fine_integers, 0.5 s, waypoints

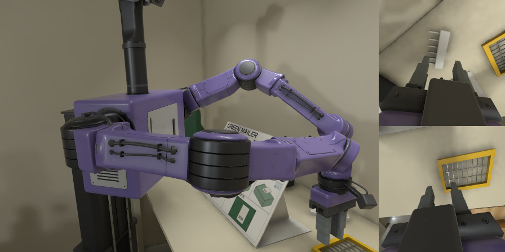R 564 -37 77, 0 0 -100, 74 68 1, 36. L 598 188 79, 0 0 -100, -8 -100 0, 50. Base. Camera 446 -673 476, -33 92 -21, 94 33 -4
56436,-3671,7701,12602,28752,80,3620,59848,18777,7863,-31377,1325,-62,5021,0,0,0

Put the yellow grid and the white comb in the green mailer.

56330,-3295,1798,12878,28620,81,3620,59715,18795,1996,-31379,1192,-52,5021,11,0,4
